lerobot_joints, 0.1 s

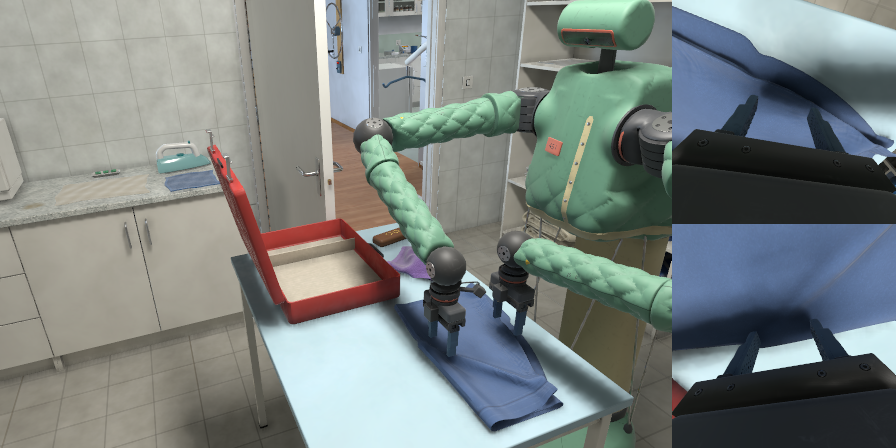R joints 89 7 -112 96 -94 68 -90, 661 195 54, 0 0 -100, 0 100 0, 70. L joints 65 58 -93 138 62 -84 82, 467 195 54, 0 -1 -100, 0 100 -1, 70. Torso joints 726. Base. Camera 1218 1010 808, -31 -86 -41, -93 36 -4
{"right_j1.pos": 89.1, "right_j2.pos": 6.8, "right_j3.pos": -111.6, "right_j4.pos": 95.7, "right_j5.pos": -93.9, "right_j6.pos": 68.2, "right_j7.pos": -90.3, "right_grip.pos": 64, "left_j1.pos": 64.9, "left_j2.pos": 57.5, "left_j3.pos": -93.5, "left_j4.pos": 138.1, "left_j5.pos": 62.3, "left_j6.pos": -83.7, "left_j7.pos": 82.3, "left_grip.pos": 64, "t1.pos": 726.5, "forward.pos": 0.0, "left.pos": 0.0, "turn_left.pos": 0.0}

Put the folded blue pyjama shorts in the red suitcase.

{"right_j1.pos": 88.8, "right_j2.pos": 6.8, "right_j3.pos": -111.7, "right_j4.pos": 95.5, "right_j5.pos": -94.1, "right_j6.pos": 68.1, "right_j7.pos": -90.3, "right_grip.pos": 64, "left_j1.pos": 64.8, "left_j2.pos": 57.4, "left_j3.pos": -93.5, "left_j4.pos": 137.5, "left_j5.pos": 62.2, "left_j6.pos": -83.4, "left_j7.pos": 81.9, "left_grip.pos": 64, "t1.pos": 726.5, "forward.pos": 0.0, "left.pos": 0.0, "turn_left.pos": 0.0}
